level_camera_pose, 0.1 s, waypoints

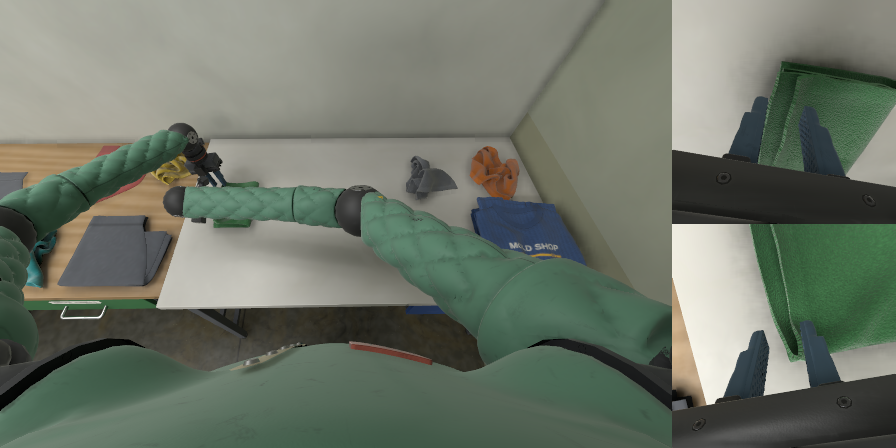R -433 796 529, -5 91 42, 100 6 -1, 30. L -442 799 671, 21 97 -8, 98 -22 0, 30. Base. Head 0 58. Camera 1674, 1 85 52, 100 -1 0
R392699382495591542600506499030 L390700418521597492598478500030 B500500500 E500500

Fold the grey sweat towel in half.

R391694382493590543600508500035 L387694418516598492599484500035 B500501500 E504499
